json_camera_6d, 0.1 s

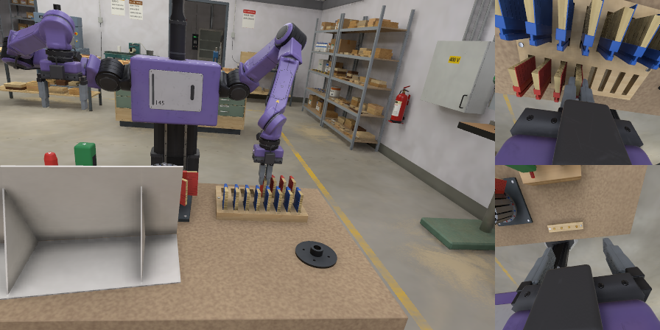R -543 -182 950, -10 93 35, -98 -3 -21, 94. L 58 54 1098, -10 93 36, -99 -6 -14, 11. Base. Camera 515, 10 -93 -36
{"right": {"position": [-0.543, -0.182, 0.950], "rotation": [0.187, 0.368, -0.911, -0.977, -0.027, -0.211], "gripper": 0.094}, "left": {"position": [0.058, 0.054, 1.098], "rotation": [0.107, 0.373, -0.922, -0.989, -0.056, -0.137], "gripper": 0.011}, "base": [0.000, 0.000, 0.000]}

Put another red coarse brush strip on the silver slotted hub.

{"right": {"position": [-0.543, -0.182, 0.949], "rotation": [0.187, 0.368, -0.911, -0.977, -0.027, -0.211], "gripper": 0.094}, "left": {"position": [0.058, 0.048, 1.096], "rotation": [0.107, 0.372, -0.922, -0.989, -0.056, -0.137], "gripper": 0.000}, "base": [0.000, 0.000, 0.000]}
